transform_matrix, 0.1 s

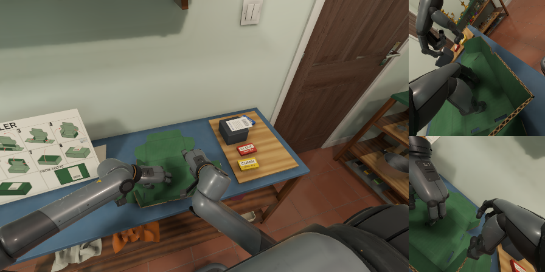R 481 -118 880, 34 0 -94, 94 3 34, 29, tips 18 15 108, 27 78 109, 6 44 75, -13 40 67. L 499 23 800, 19 -4 -98, 5 100 -3, 46, tips 16 -18 123, 27 -84 124, 6 -76 124, -13 -41 61. Base. Camera 121 -30 1448, 64 -25 -73, -37 -93 0
right matrix: -0.024 0.941 0.339 0.481 1.000 0.026 -0.002 -0.118 -0.010 0.339 -0.941 0.880; gripper: 0.029; thumb: 0.018 0.015 0.108; index: 0.027 0.078 0.109; middle: 0.006 0.044 0.075; ring: -0.013 0.040 0.067
left matrix: -0.980 0.045 0.192 0.499 0.039 0.999 -0.036 0.023 -0.193 -0.027 -0.981 0.800; gripper: 0.046; thumb: 0.016 -0.018 0.123; index: 0.027 -0.084 0.124; middle: 0.006 -0.076 0.124; ring: -0.013 -0.041 0.061
base: 0.000 0.000 0.000

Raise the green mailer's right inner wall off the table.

right matrix: -0.023 0.941 0.338 0.483 1.000 0.025 -0.003 -0.118 -0.011 0.338 -0.941 0.879; thumb: 0.017 0.015 0.108; index: 0.027 0.077 0.109; ring: -0.013 0.040 0.068
left matrix: -0.982 0.048 0.183 0.499 0.042 0.999 -0.035 0.025 -0.185 -0.026 -0.982 0.787; thumb: 0.016 -0.017 0.123; index: 0.027 -0.082 0.124; middle: 0.006 -0.077 0.124; ring: -0.013 -0.041 0.063
